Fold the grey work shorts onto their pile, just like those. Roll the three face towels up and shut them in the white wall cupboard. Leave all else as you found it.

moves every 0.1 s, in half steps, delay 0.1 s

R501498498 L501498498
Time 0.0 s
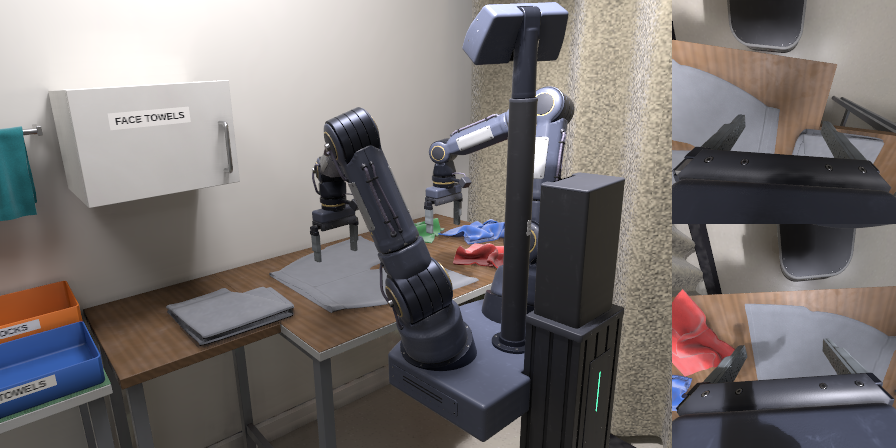C517 R573621622500600500421500439110e631533579 L492621574500600500421500439110e504534502

R497494505507500504500 L497494503505500505500
R490484517518502512500 L489484511516498512500
R485478523525504516500 L484478517522498519500
R484476525528504517500 L484476517525496522500
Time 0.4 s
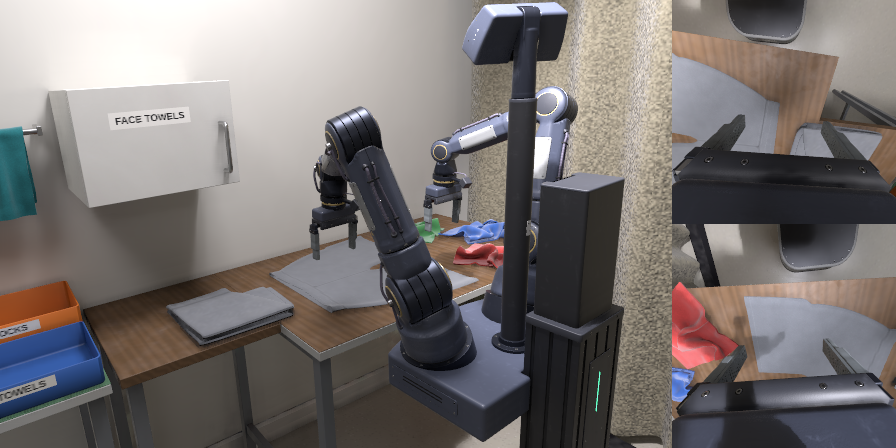C517 R571619625494599510420501440110e634533576 L490619576493599508421499438110e506533499

R485476527528502517500 L482476519525496522500
R485474529526502518500 L482474519526496520500
R485474527526504518500 L482474519524498520500
R485474527528504517500 L482474517525498522500
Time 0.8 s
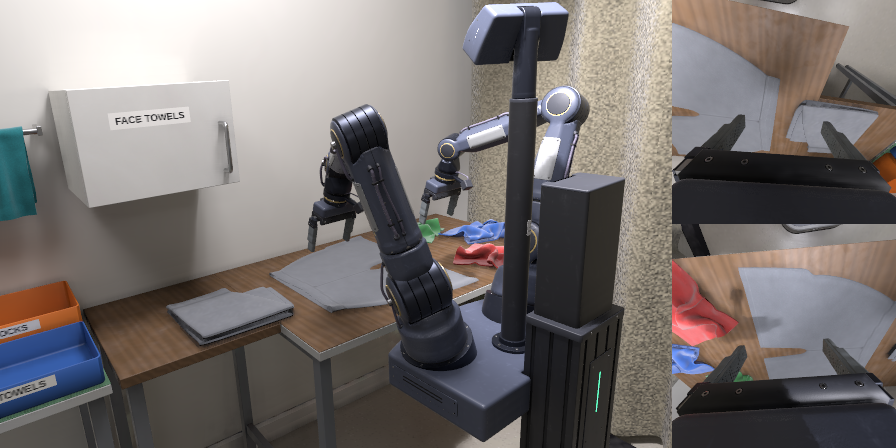C517 R568614631482594528418502442110e638533571 L486614580478594525423499436110e508532493

R486474526528504517500 L482474517525498522500
R486474526528502517500 L482474517525496522500
R486474526528502517500 L484474517524496520500
R486472526528504517500 L484472517524496520500
